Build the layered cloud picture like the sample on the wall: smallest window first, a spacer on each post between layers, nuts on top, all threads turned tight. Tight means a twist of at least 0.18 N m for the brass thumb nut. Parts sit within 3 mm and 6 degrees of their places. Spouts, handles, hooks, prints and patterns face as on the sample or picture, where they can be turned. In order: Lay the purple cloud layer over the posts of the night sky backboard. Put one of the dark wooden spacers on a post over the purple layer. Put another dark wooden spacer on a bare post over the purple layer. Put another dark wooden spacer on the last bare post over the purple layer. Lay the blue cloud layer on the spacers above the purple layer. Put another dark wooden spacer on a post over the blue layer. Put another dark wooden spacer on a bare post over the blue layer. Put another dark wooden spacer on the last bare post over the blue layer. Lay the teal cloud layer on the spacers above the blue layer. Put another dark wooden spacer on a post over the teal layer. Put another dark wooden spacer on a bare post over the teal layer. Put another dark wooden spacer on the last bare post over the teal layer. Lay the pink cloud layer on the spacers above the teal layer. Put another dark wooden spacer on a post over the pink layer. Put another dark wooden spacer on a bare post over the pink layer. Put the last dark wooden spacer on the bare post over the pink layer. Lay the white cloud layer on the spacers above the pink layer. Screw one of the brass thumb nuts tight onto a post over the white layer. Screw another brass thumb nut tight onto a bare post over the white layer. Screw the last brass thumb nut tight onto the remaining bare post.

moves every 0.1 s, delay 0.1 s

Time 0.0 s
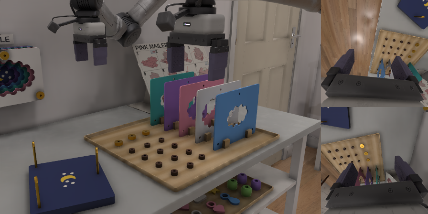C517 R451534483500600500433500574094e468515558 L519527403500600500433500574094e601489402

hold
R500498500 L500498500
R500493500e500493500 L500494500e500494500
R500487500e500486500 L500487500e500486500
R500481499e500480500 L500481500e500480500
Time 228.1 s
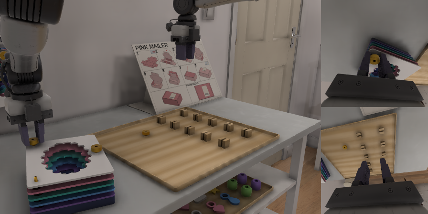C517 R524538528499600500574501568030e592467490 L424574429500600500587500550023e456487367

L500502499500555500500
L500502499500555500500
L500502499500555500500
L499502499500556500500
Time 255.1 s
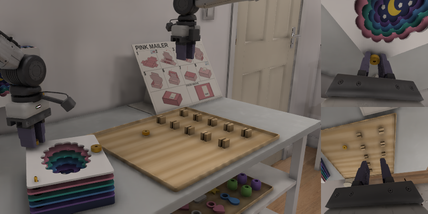C517 R524538528499600500574501568030e592467490 L424576429500600500463500407023e401473375

L499501500500556500500
L499501500500553500500
L500501500500548500500
L500501500500540500500
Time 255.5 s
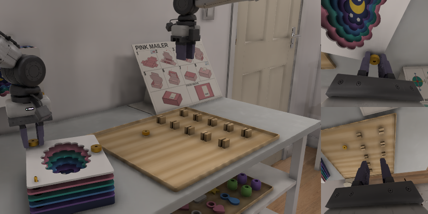C517 R524538528499600500574501568030e592467490 L424576429501600500408500460024e394470381

L500501500500532500500
L500501500500519500500
L500501500500508500500
hold
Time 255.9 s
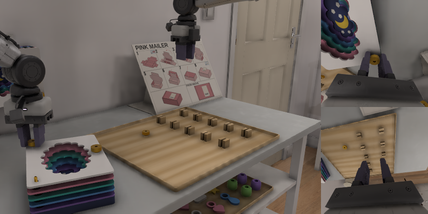C517 R524538528499600500574501568030e592467490 L424576429500600500400500503024e390469386

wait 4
L500501500500501500512
hold
hold
hold
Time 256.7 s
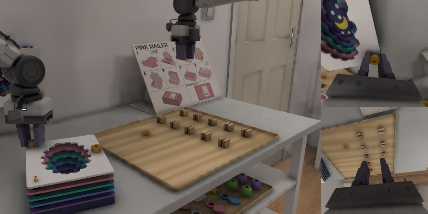C517 R524538528499600500574501568030e592467490 L424576429500600500400500504024e390469386

hold
hold
hold
hold
L500492500500494500500
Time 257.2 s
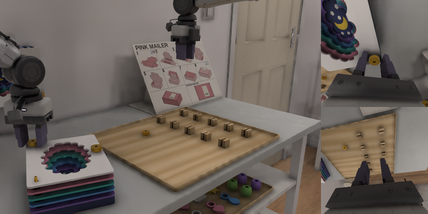C517 R524538528499600500574501568030e592467490 L424576429500600500400500505036e390469386

L501483501500486500505
L507477506500476500500
L515477515500467500500
L525484524500457500500
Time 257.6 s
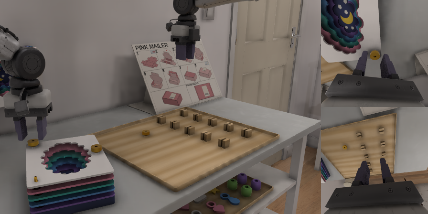C517 R524538528499600500574501568030e592467490 L425570430500600500401500486036e390467383

L532493530500451500500
L537501534500448500500
L538506536500448501500
L538510536500447501500
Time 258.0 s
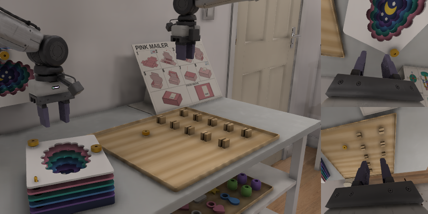C517 R524538528499600500574501568030e592467490 L437566442501600500431500428041e399477383

L538513536500447500500
L538514536500447500500
L537515535500448500500
L537515535501448500500
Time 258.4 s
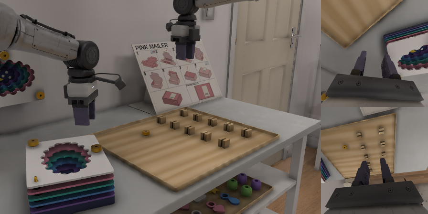C517 R524538528499600500574500568030e592467490 L453571457500600500500500400041e420492390

L537515535501447501500
L538514535500447501500
L538514535500448500500e561512529
L537514535500448500500
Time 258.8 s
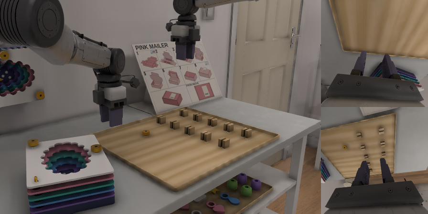C517 R524538528500600500574500568030e592467490 L470578474500600500576500435041e452502403

L535514535500447500500
L534513532500447500500
L530512529501449500500
L523509522501460501500
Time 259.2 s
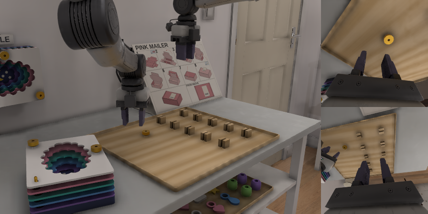C517 R524538528500600500574500568030e592467490 L485584488500600500600500505041e475501417

L515505514500473501500
L507502507500487500500
hold
hold
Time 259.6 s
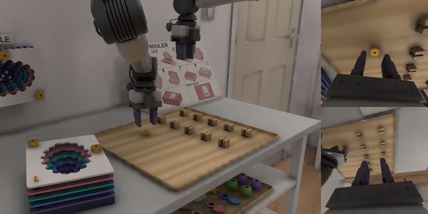C517 R524538528499600500574500568030e592467490 L490586493500600500593500538041e481499423

hold
L500506500500500500500
L500511500
L500516500
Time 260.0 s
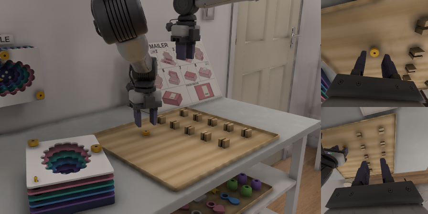C517 R524538528499600500574501568030e592467490 L490587493500600500592500538041e481499423

L500517500500500500460
L500513500e492502509
L500507500e491502505
L499503499
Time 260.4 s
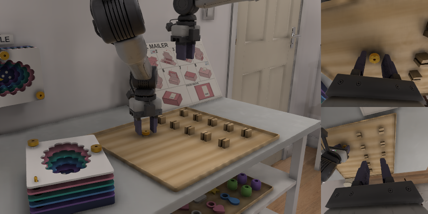C517 R524538528499600500574501568030e592467490 L490593493500600500592500538037e479500427

hold
hold
hold
hold
L500492500500498500500
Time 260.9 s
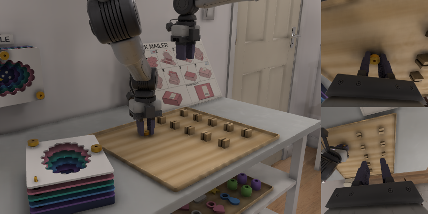C517 R524538528499600500574501568030e592467490 L490594493500600500592500538023e478500428

L500483500500494500500
L498470496500490500500
L496460491500486500500
L491456480500482500500
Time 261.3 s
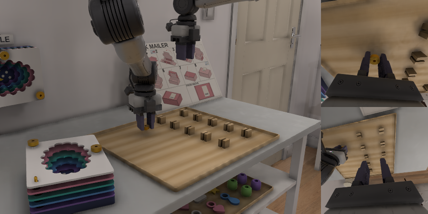C517 R524538528499600500574501568030e592467490 L490587493500600500589500545023e480500423

L486458470500479500500
L482463461500479501500
L480469457499478501500e510488452
L479478453499478500500
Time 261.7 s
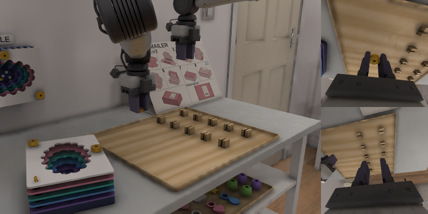C517 R524538528499600500574501568030e592467490 L485570482500600501573499568023e487496404

L477486451500478500500
L476495448500478500500
L476500448500478500500
L475503448499478500500
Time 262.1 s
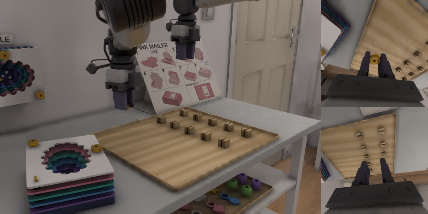C517 R524538528499600500574501568030e592467490 L476563461500600500548499588023e490490385

L476503449499478500500
L476503449500478501500e499480468
L476503449500478501500
L476503449500479500500
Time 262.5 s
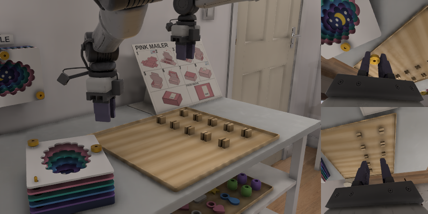C517 R524538528499600500574501568030e592467490 L466564440500600500518500598023e491482371

L476503449500478500500
L476503449500478500500
L476503449500478500500
L475503449499479500500e495483480
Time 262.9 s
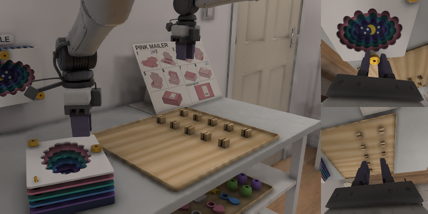C517 R524538528499600500574501568030e592467490 L456565418500600501486500599023e491473360

L476503449499479500500e494484481
L478502452500478500500e495486485
L480502457500479501500e497489489
L485502468500484501500
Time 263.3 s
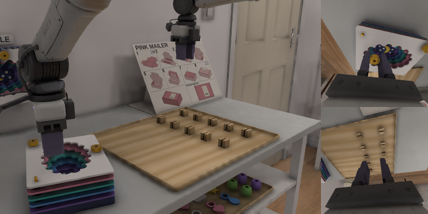C517 R524538528499600500574501568030e592467490 L446566397500600500456500590023e488467352

L490501479500489500500
L495500490
L499500496499498500500
hold
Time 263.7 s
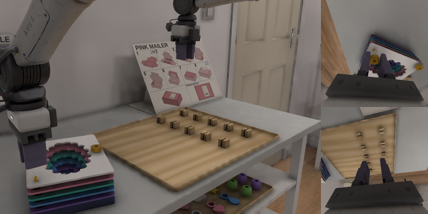C517 R524538528499600500574501568030e592467490 L441567387500600501441500581023e488464350

hold
hold
L500502500
L500505500
